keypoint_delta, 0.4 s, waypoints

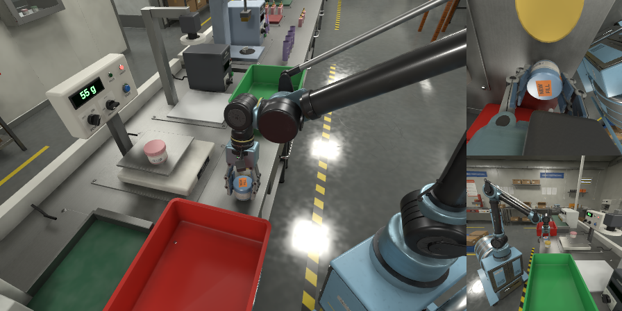R -19 604 508, -6 98 -17, 95 0 -31, 61. Camera 636, -5 67 74, 100 8 0

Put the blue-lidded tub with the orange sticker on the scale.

R440423546506500498495500502
